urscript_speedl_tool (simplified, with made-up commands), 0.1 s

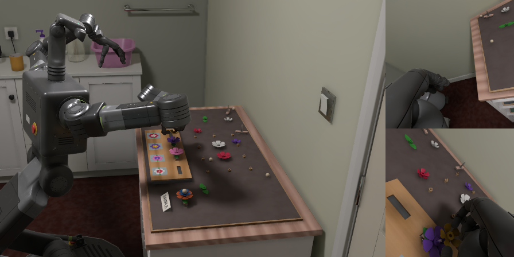R -61 807 1627, 3 100 2, 89 -3 45, 18, tips 17 24 106, 17 71 108, 6 44 69, -10 41 61, -22 40 55. L -369 629 2010, 0 100 0, -84 0 -54, 96, tips 15 12 123, 21 -106 124, 4 -106 125, -13 -107 122, -28 -104 102. Base. Camera 893, 1 43 90, 100 -2 0

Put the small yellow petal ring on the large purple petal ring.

right: speedl(in_tool([0.004, -0.001, 0.005, 0.00, 0.00, 0.00]), a=5)
right: rq_move(211)
right: set_thumb([0.000, 0.000, 0.000])
right: set_index([0.000, 0.000, 0.000])
right: set_middle([0.000, 0.000, 0.000])
right: set_ring([0.000, 0.000, 0.000])
right: set_little([0.000, 0.000, 0.000])
left: speedl(in_tool([0.000, 0.000, 0.000, 0.00, 0.00, 0.00]), a=5)
left: rq_move(0)
left: set_thumb([0.000, 0.000, 0.000])
left: set_index([0.000, 0.000, 0.000])
left: set_middle([0.000, 0.000, 0.000])
left: set_ring([0.000, 0.000, 0.000])
left: set_little([0.000, 0.000, 0.000])
set_base([0.000, 0.000, 0.00])
